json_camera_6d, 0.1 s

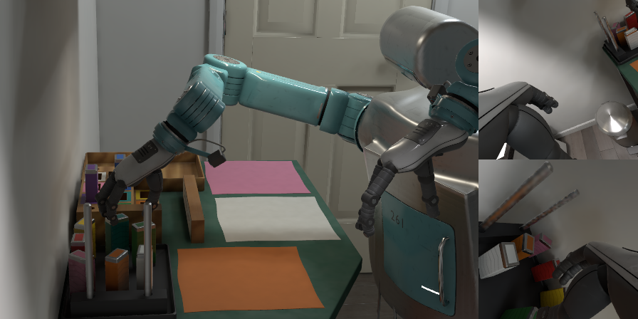R -189 94 1235, -21 84 50, -84 10 -53, 47, tips 15 16 125, 21 78 125, 4 78 125. L 216 76 957, -4 95 32, 88 -12 45, 96, tips 15 12 123, 21 -106 124, 4 -106 125. Base. Camera 1416, 4 -95 -32
{"right": {"position": [-0.189, 0.094, 1.235], "rotation": [0.495, 0.533, -0.686, -0.843, 0.103, -0.528], "gripper": 0.047, "thumb": [0.015, 0.016, 0.125], "index": [0.021, 0.078, 0.125], "middle": [0.004, 0.078, 0.125]}, "left": {"position": [0.216, 0.076, 0.957], "rotation": [-0.467, -0.303, 0.831, 0.883, -0.120, 0.453], "gripper": 0.096, "thumb": [0.015, 0.012, 0.123], "index": [0.021, -0.106, 0.124], "middle": [0.004, -0.106, 0.125]}, "base": [0.000, 0.000, 0.000]}

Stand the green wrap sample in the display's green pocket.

{"right": {"position": [-0.176, 0.092, 1.252], "rotation": [0.510, 0.484, -0.711, -0.845, 0.128, -0.519], "gripper": 0.047, "thumb": [0.015, 0.016, 0.125], "index": [0.021, 0.078, 0.125], "middle": [0.004, 0.078, 0.125]}, "left": {"position": [0.216, 0.076, 0.957], "rotation": [-0.467, -0.302, 0.831, 0.883, -0.120, 0.453], "gripper": 0.096, "thumb": [0.015, 0.012, 0.123], "index": [0.021, -0.106, 0.124], "middle": [0.004, -0.106, 0.125]}, "base": [0.000, 0.000, 0.000]}
